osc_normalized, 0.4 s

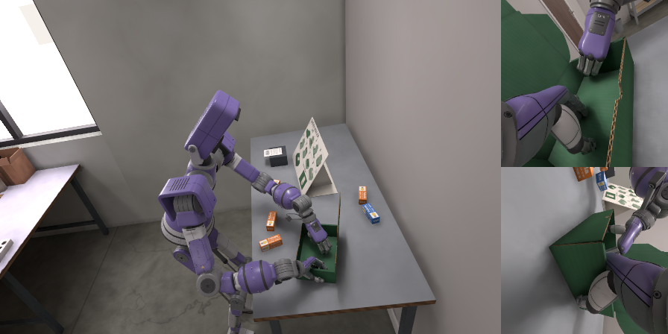R 531 -209 25, 68 -11 -72, 10 99 -5, 8, tips 15 34 123, 20 57 123, 4 56 125, -13 55 121. L 515 -47 18, 6 3 -100, -62 79 -1, 46, tips 15 -16 124, 22 -77 125, 4 -79 125, -13 -79 121. Base. Camera 591 -1044 1226, -24 78 -58, 97 18 -17

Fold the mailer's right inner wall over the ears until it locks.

[0.002, -0.035, 0.386, 0.027, 0.121, -0.126, 0.49, 0.001, -0.063, 0.008, 0.000, 0.079, 0.009, -0.001, 0.094, 0.004, -0.001, 0.081, 0.003, 0.000, 0.000, 0.000, 0.000, 0.000, 0.000, 0.03, 0.000, 0.000, 0.000, -0.006, -0.010, 0.002, 0.000, 0.000, 0.000, 0.000, 0.000, 0.000, 0.000, 0.000, 0.000]
